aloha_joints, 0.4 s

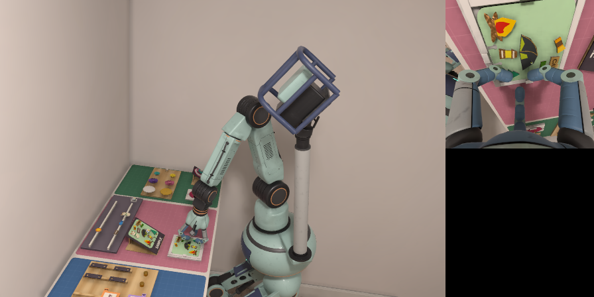R joints -17 4 141 -28 24 94, 281 57 15, 9 -12 -99, 62 -77 15, 29, tips 0 -21 131, 20 11 133, -20 12 133. Torso joints 165. Base. Camera 495 1226 1004, -22 -88 -43, -98 19 11
[-0.297, 0.072, 2.458, -0.490, 0.420, 1.637, 0.20, 0.000, -0.021, 0.131, 0.020, 0.011, 0.133, -0.020, 0.012, 0.133, 0.165, 0.000, 0.000, 0.000]

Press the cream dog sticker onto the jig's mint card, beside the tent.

[-0.226, -0.023, 2.450, -0.403, 0.456, 1.496, 0.21, 0.000, -0.024, 0.134, 0.020, 0.011, 0.133, -0.020, 0.012, 0.133, 0.164, 0.000, 0.000, 0.000]
